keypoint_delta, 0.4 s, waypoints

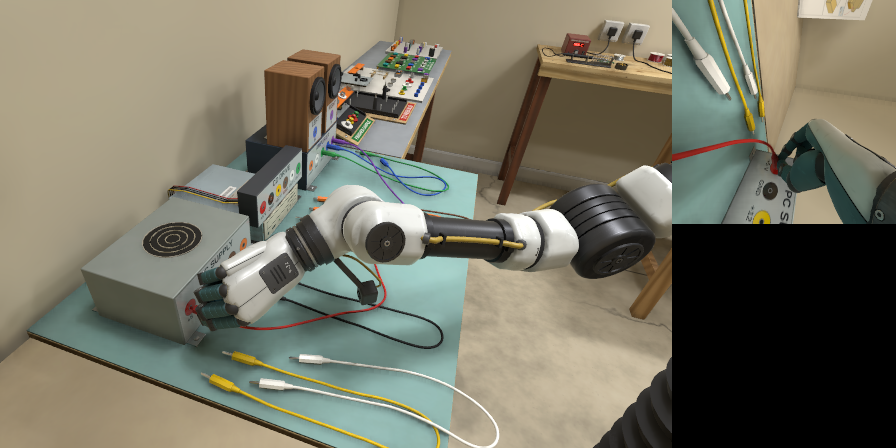R -140 404 363, -80 55 23, -32 -7 -94, 0, tips 14 45 120, 18 55 122, 6 43 70, -10 40 62, -21 40 56. Base. Camera 464, 4 59 81, 100 -6 0

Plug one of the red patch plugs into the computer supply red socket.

R501506499502502499502502499t502496502i499503501m500500496r500501496l500501497 B500500500
